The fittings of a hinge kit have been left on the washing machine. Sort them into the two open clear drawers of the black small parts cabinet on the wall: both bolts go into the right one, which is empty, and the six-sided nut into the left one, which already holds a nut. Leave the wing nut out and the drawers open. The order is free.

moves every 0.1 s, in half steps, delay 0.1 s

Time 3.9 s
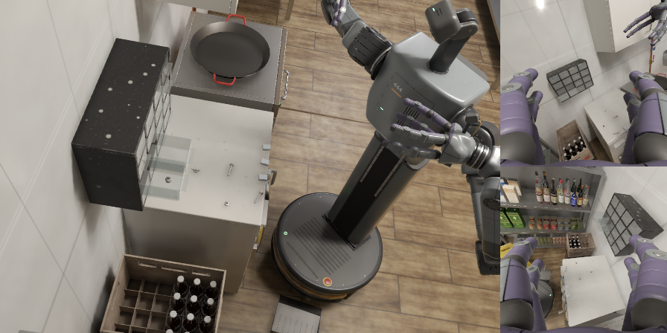C556 R573710541461550423408477532151t522413676i522587676m478587676r478413676e620774630 L617705428413507549549534581151t522588676i522412676m478412676r478588676e721795382

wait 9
R496504495502500499500t500501500i500499500m500499500r500501500
R474528474512500497500t500509500i500491500m500491500r500509500
R450554449523500497500t500512500i500488500m500488500r500512500
R437566438527502497500t500511500i500489500m500489500r500511500
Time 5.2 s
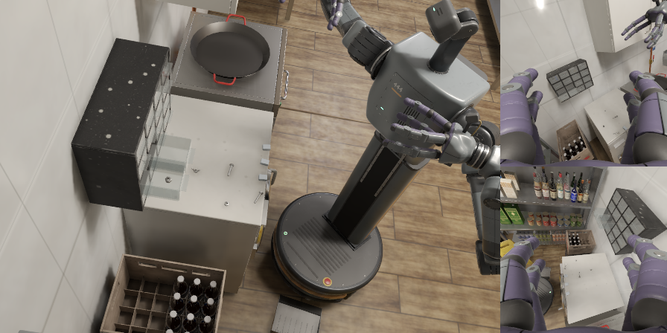C556 R567716536462557427408475529139t522421676i522579676m478579676r478421676e618770631 L617705428413507549548534581151t522588676i522412676m478412676r478588676e721795382

R437568438526502495500t500508499i500490499m500490499r500510499
R439570439526500495500t500505500i500489500m500489500r500511500
R444572441527500497500t500505500i500489500m500489500r500511500
R445572443525502498500t500506500i500488500m500488500r500512500e439454489
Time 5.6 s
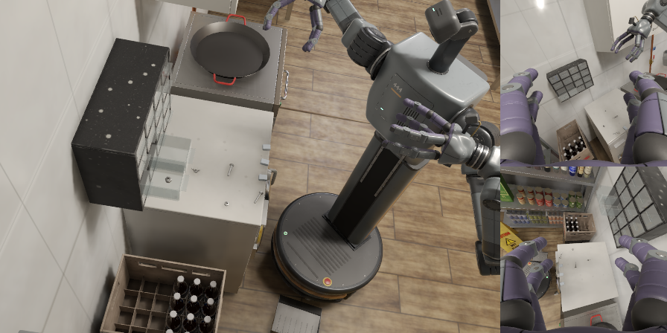C556 R555730524464570439407474525120t522429676i522568676m478568676r478432676e612762632 L617705428413507549548534581151t522588676i522412676m478412676r478588676e721795382

R445574443523500499500t500508500i500489500m500489500r500511500e430460480
R446578440525500498500t500508500i500489500m500489500r500511500
R449580441525500498500t500508500i500488500m500488500r500512500
R454582443523500499500t500509500i500488498m500488498r500512498
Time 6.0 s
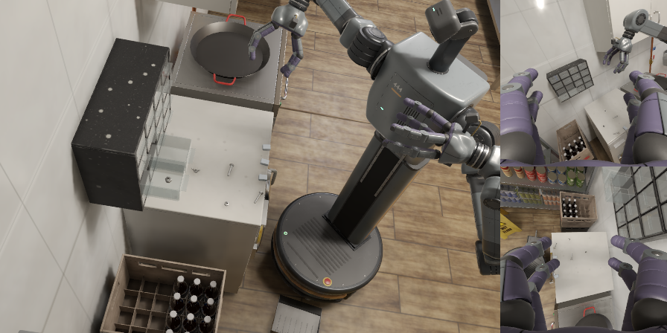C556 R543748512466582454406472519097t522438676i522554676m478554676r478446676e597752628 L617705428413507549548534581151t522588676i522412676m478412676r478588676e721795382

R458584446522498500500t500509500i500488492m500488492r500512492
R464588450520498500500t500509500i500488485m500488485r500512485
R469592452518496501500t500509500i500488482m500488482r500512482
R472594455515496500500t500512492i500489487m500489487r500510487
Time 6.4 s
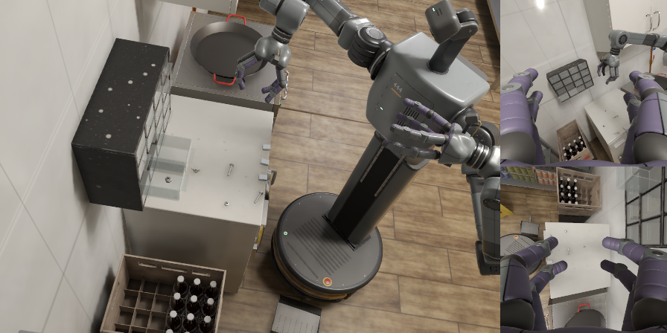C556 R534767501468589467405471512070t522449676i522538665m478538665r478462665e581746620 L617705428413507549548534581151t522588676i522412676m478412676r478588676e721795382

R474598459514496498500t500512487i500496494m500496494r500504494
R480600463512496497500t500512483i500497499m500497499r500503499
R484602468510498498500t500511487i500497500m500497500r500503500
R486604473507498497500t500509492
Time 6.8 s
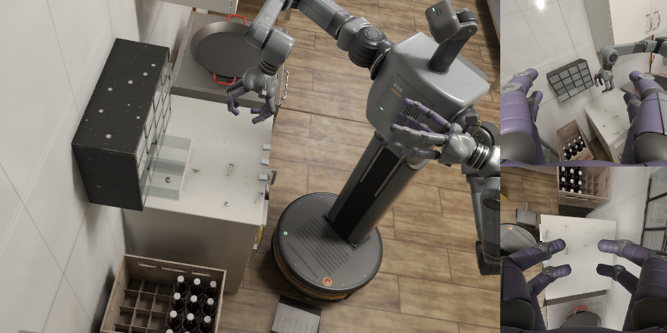C556 R529789493471593476404472506046t522465661i522530656m478530656r478470656e571746612 L617705428413507549548534581151t522588676i522412676m478412676r478588676e721795382

R490606476506498493500t500502502i500496498m500496498r500504498
R494608481502498490500t500504502i500486494m500486494r500514494
R496608486501498491500t500499499i500500501m500500501r500501500
R498608494499500492500t500502497i500503502m500503502r500497502
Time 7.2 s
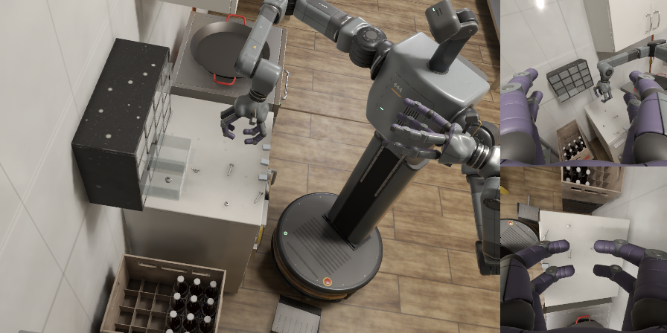C556 R527813488477595479403477504031t522471659i522521653m478521653r478478653e565749606 L617705428413507549548534581151t522588676i522412676m478412676r478588676e721795382

R499608503496502491500
R500606511496504491500
R500606520496506491500e501508502
R501606523494506492500e504506505
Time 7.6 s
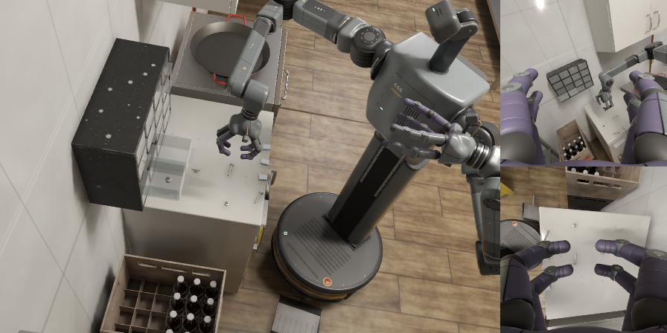C556 R527837488484596478401485506036t522472656i522527656m478527656r478473656e563753604 L617705428413507549549534581151t522588676i522412676m478412676r478588676e721795382

R499604529492508492500e505506507
R500604537494510492500
R501600539494510492500
R503602542494510492500
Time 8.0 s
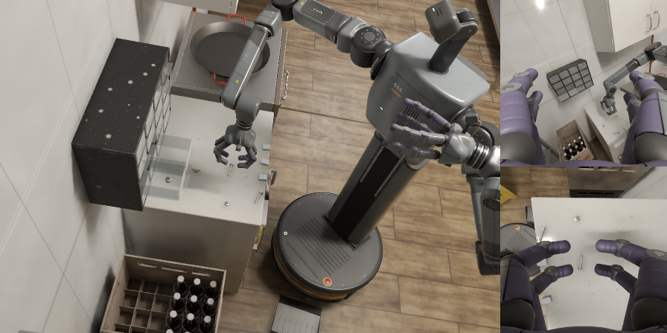C556 R528861495489596475401492513036t522472656i522527656m478527656r478472656e564755604 L617705428413507549549534581151t522588676i522412676m478412676r478588676e721795382

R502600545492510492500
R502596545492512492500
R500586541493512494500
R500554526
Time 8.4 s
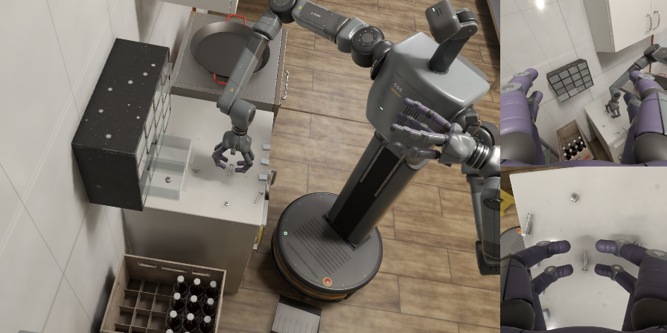C556 R528883504493595471402499521036t522472656i522527656m478527656r478472656e564758605 L617705428413507549549534581151t522588676i522412676m478412676r478588676e721795382

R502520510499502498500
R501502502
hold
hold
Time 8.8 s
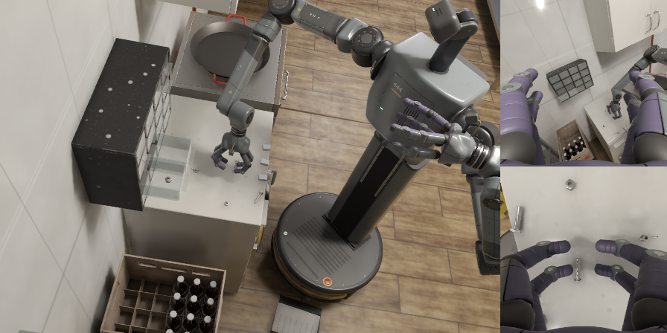C556 R528888507493595470403500523036t522472656i522527656m478527656r478472656e564760604 L617705428413507549549534581151t522588676i522412676m478412676r478588676e721795382

R500500500
R501504502502500499500t500506500i500496500m500496500r500504500
R508518508512502497500i500495500m500495500r500505500
R513532514525504493500t500502500i500498500m500498500r500502500
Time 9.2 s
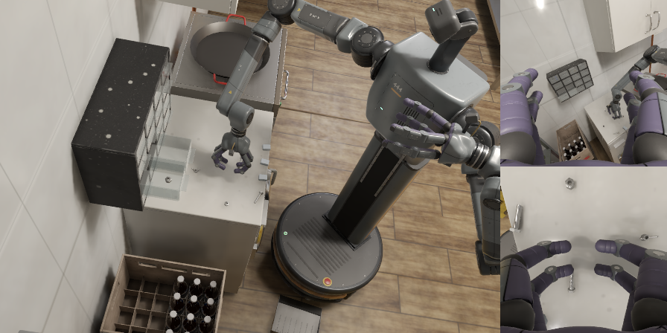C556 R528888507494596472403500524032t522475656i522526656m478526656r478474656e564760604 L617705428413507549549534581151t522588676i522412676m478412676r478588676e721795382

R513540516532504493500t500504498i500493497m500493497r500507497
R511542515530502494500t500501500i500498500m500498500r500502500
R507540510520502496500t500503498i500492497m500492497r500508497
R504536505t500499500i500501501m500501501r500499501
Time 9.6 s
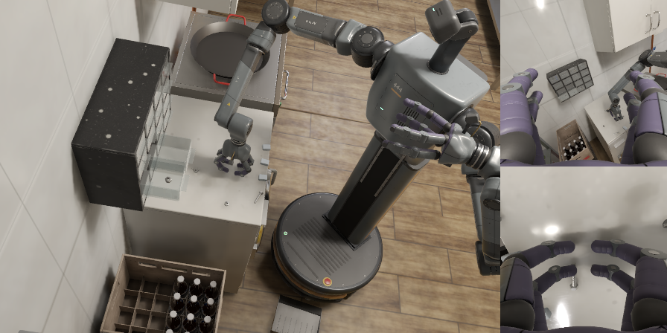C556 R531898511498600492403500526023t522478656i522521655m478521655r478479655e559765596 L617705427413507549548534581151t522588676i522412676m478412676r478588676e721795382

R503530503503500501500t500499500i500502501m500502501
R502526504t500499501r500493506
R500524504r500491509
Rr500488511
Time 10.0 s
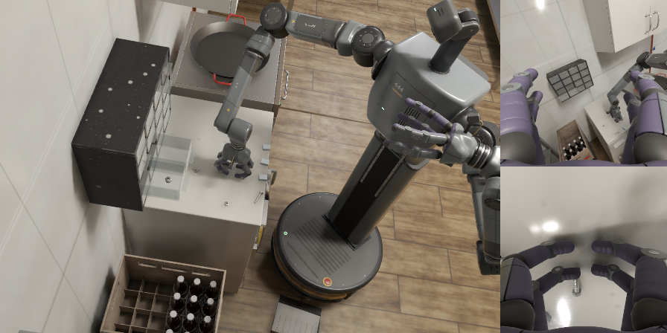C556 R532901511499600495404500526025t522478656i522522656m478522656r478486647e557768592 L618705428413507549548534581151t522588676i522412676m478412676r478588676e721795382

R498522505498500501500r500486513
Rr500484514
Rr500483515
R502518506r500481516
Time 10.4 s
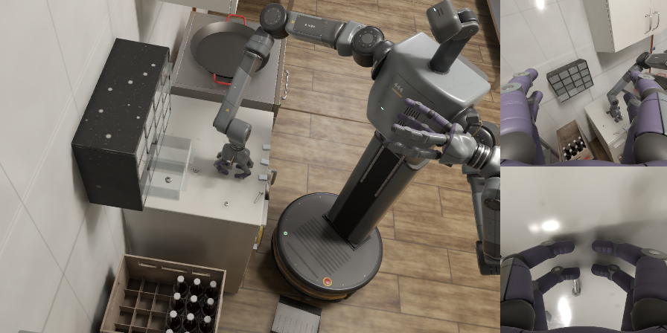C556 R532901511500600496404501526025t522478656i522522656m478522656r478485648e557768592 L618705428413507549548534581151t522588676i522412676m478412676r478588676e721795382

R507498510493500505500r500480517
R510480519490500507500r500479516
R526474541480500509500
R541476554472498510500r500488506
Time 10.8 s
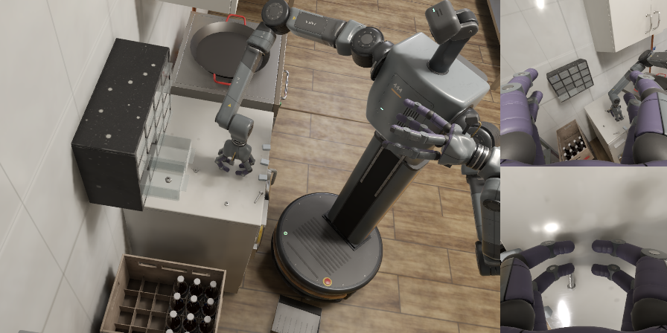C556 R534896515497599489404500526025t522478656i522522656m478522656r478468664e562763600 L617705427413507549549533581151t522588676i522412676m478412676r478588676e721795382

R531482541477498508500r500496501
R513490516489500505500r500509494
Rr500513491
Rr500512492
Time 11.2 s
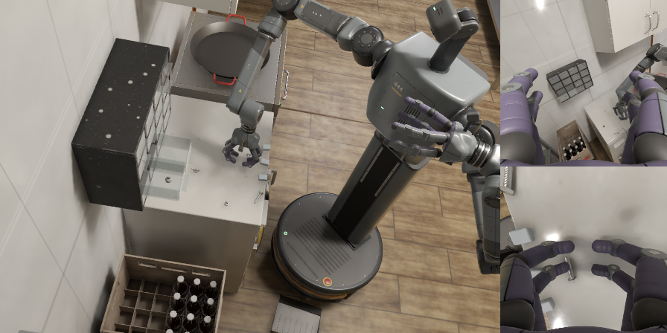C556 R539894520493597479403498526025t522478656i522522656m478522656r478468662e567758608 L618705428413507549548534581151t522588676i522412676m478412676r478588676e721795382

hold
hold
R502498504
Rr500501500
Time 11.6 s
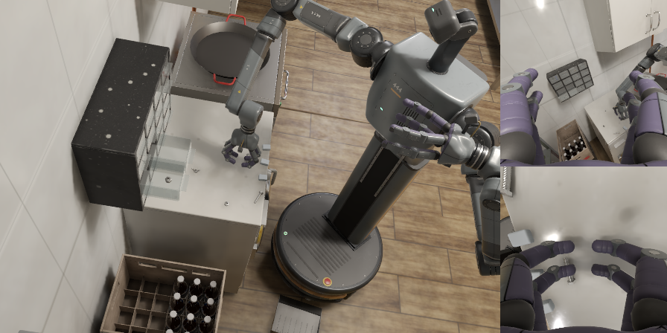C556 R538894520493598479403499526025t522478656i522522656m478522656r478477656e568758608 L617705428413507549549534581151t522588676i522412676m478412676r478588676e721795382

R500498500
R500498500
hold
hold
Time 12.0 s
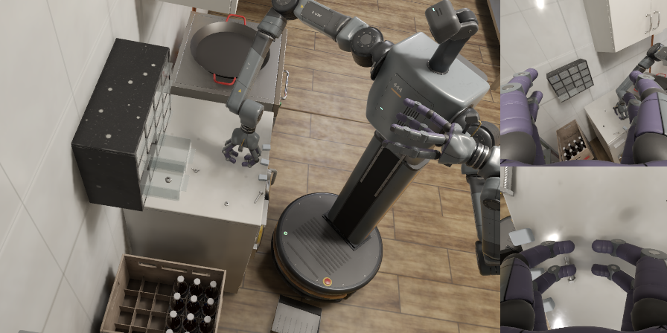C556 R538894520493598479403499526025t522478656i522522656m478522656r478478656e568758608 L617705427413507549548534581151t522588676i522412676m478412676r478588676e721795382

hold
R518504507507492497500t500501499i500498499m500498499r500503498
R533508512517482495500t500507496i500488494m500488494r500512494
R538508512522480495500t500502500i500497499m500497499r500503499
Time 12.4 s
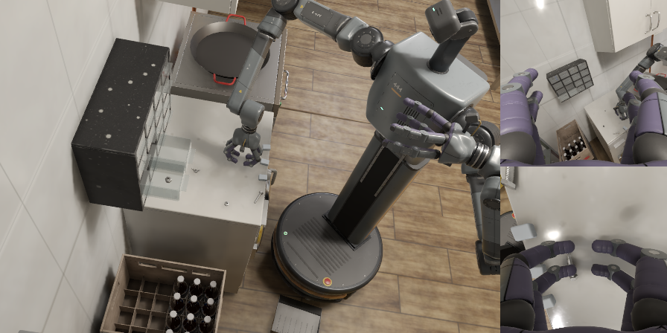C556 R541894522495598483402499522023t522479655i522521655m478521655r478479655e568758608 L617705428413507549549534581151t522588676i522412676m478412676r478588676e721795382

R533506512519482494500t500508497i500488495m500488495r500512495
R523504508512488497500t500499502i500504503m500504503r500496503
R510502504506496498500t500503499i500495499m500495499r500505499
Rt500497503i500506504m500506504r500494504
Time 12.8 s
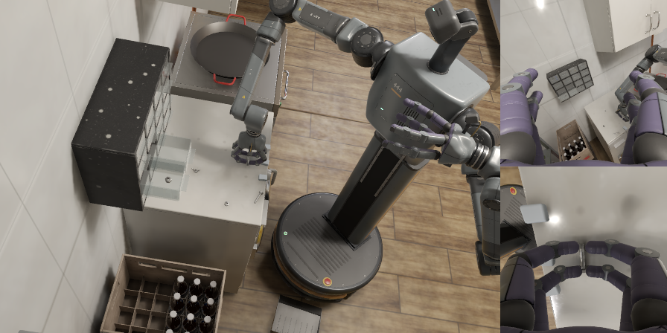C556 R547896524499600494401500510011t522484654i522514653m478514653r478486653e566760606 L617705428413507549549534581151t522588676i522412676m478412676r478588676e721795382

hold
Rt500497502
hold
hold
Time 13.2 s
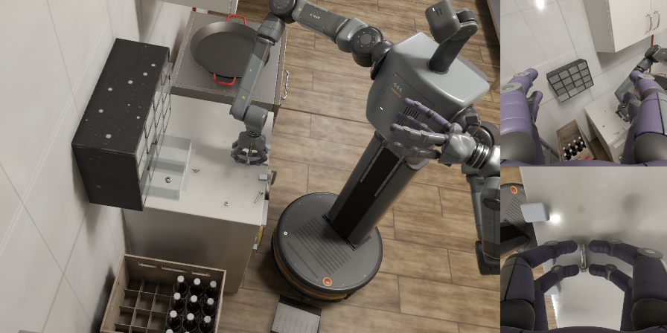C556 R547896524500600494401501511017t522482656i522518656m478518656r478482656e566760606 L617705428413507549549534581151t522588676i522412676m478412676r478588676e721795382

Rr500499500
hold
R497502499
hold
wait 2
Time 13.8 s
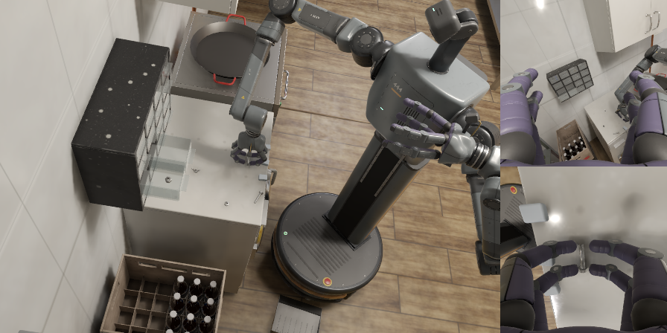C556 R547896524500600494401501511018t522481656i522518656m478518656r478481656e565760605 L617705428413507549549534581151t522588676i522412676m478412676r478588676e721795382

R501516497501494502500
R503532497501490502500
R503534497501492502500
R497528499e488510483
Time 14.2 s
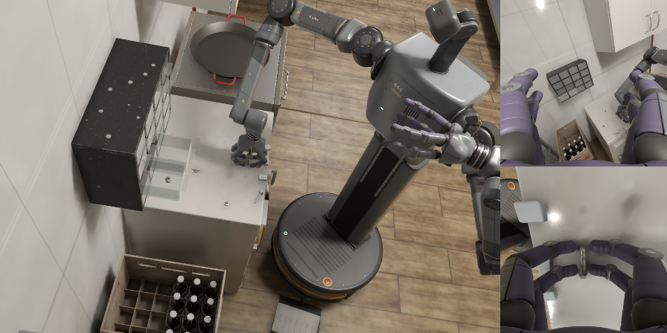C556 R547900524500600495400500506018t522481656i522518656m478518656r478481656e564762604 L617705428413507549548534581151t522588676i522412676m478412676r478588676e721795382

R500516500500498500500e490502487
Rm500501502e495502493
Rr500500502
Rm500502503r500499503
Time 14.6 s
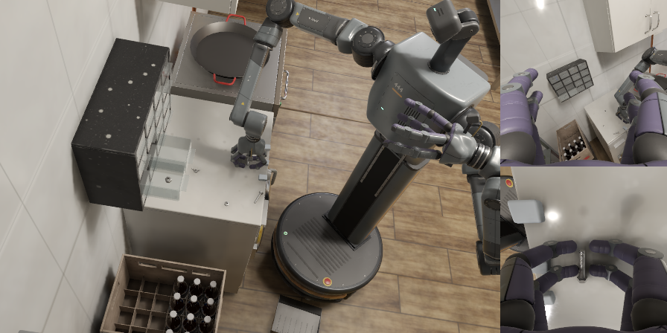C556 R547902523499600495400499505017t522482656i522518656m478518654r478482654e563763601 L618705428413507549548534581151t522588676i522412676m478412676r478588676e721795382

Rt500504500i500496500m500498502r500502502
Rt500505500i500495500m500497502r500503502
hold
Rt500504500i500495500m500497502r500503502
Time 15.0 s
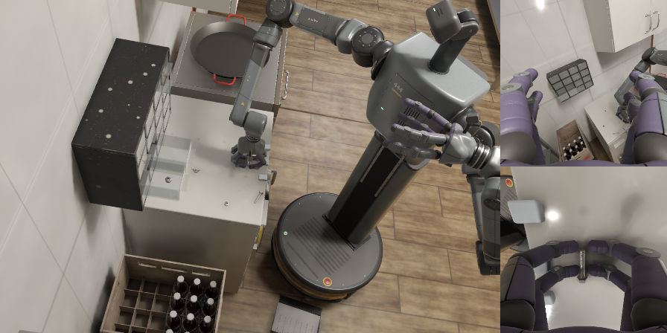C556 R547902523499600496400499505010t522485656i522515656m478516654r478483654e563763601 L618705428413507549548534581151t522588676i522412676m478412676r478588676e721795382

Rt500503500i500495500m500497502r500503502
Rt500503500i500495500m500497502r500503502
Rt500503500i500495500m500497502r500503502
Rt500504500i500496500m500497501r500499501
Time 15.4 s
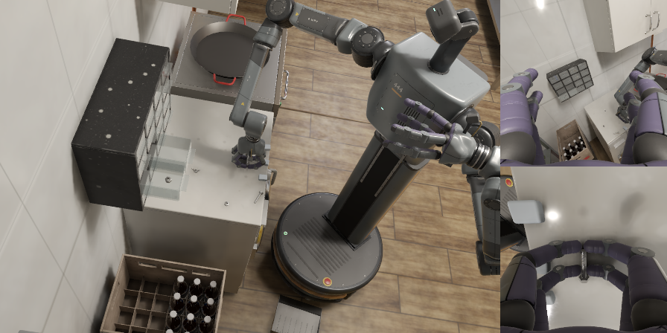C556 R547902523499600496400499505001t522489656i522509656m478513655r478486654e563763601 L617705428413507549548534581151t522588676i522412676m478412676r478588676e721795382

Rt500504500m500502501
Rt500501500i500499500m500501501r500499501
Rt500500499i500497498m500498500r500502500
Rt500502498i500494497m500495499r500505499
